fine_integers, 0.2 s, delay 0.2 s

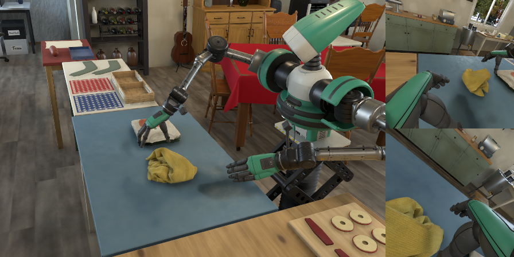R 645 -164 903, 1 0 -100, 100 1 1, 96, tips 15 -12 123, 21 106 124, 4 106 125, -13 107 122, -28 104 102. L 435 196 971, -1 -76 -65, -100 1 0, 96, tips 15 12 123, 21 -106 124, 4 -106 125, -13 -107 122, -28 -104 102. Base. Camera 989 1004 1596, -36 -81 -46, -92 38 4
64485,-16420,90254,22095,22269,122,9600,1495,-1208,12305,2111,10568,12423,395,10634,12532,-1254,10671,12162,-2815,10437,10222,43451,19616,97096,16969,-17089,7846,9600,1511,1200,12309,2106,-10572,12421,398,-10627,12528,-1252,-10685,12156,-2810,-10444,10218,0,0,0

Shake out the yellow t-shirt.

64455,-16846,86704,22106,22274,100,9600,1492,-1200,12307,2112,10562,12425,393,10631,12533,-1256,10666,12164,-2816,10434,10224,43444,19639,97088,16985,-17100,7820,9600,1511,1200,12309,2107,-10572,12421,398,-10627,12528,-1252,-10685,12156,-2810,-10444,10218,5,3,-2
